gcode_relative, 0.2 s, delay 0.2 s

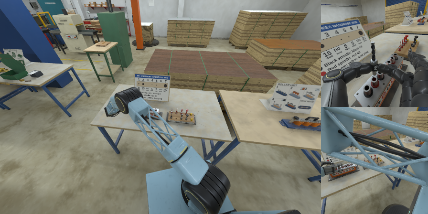R 823 239 169, 38 -90 -21, -92 -34 -18, 11, tips 0 -18 157, 30 94 176, 0 16 160, -30 102 174. Camera 20 187 908, 69 -14 -71, -20 -98 0

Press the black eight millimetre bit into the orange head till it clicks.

G91 G1 X3.6 Y4.3 Z-9.0 A-0.2 B0.5 C-1.0 S0.2
